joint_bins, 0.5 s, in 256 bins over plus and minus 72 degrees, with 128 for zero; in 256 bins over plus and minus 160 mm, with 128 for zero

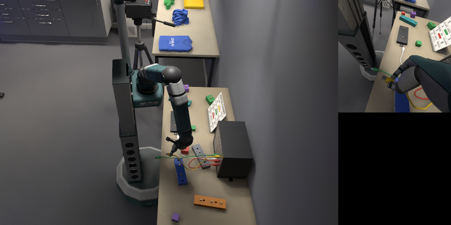R joints 69 51 106 46 -123, 163 -361 124, -48 -18 -86, 40 83 -39, 1, tips 15 35 124, 16 57 125, 7 44 63. Torso joints 836. Base. Camera 0 -1227 1423, 11 68 -73, 99 -14 2

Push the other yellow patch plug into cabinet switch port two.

113 109 144 113 195 0 128 128 128 128 128 128 128 128 128 128 128 128 128
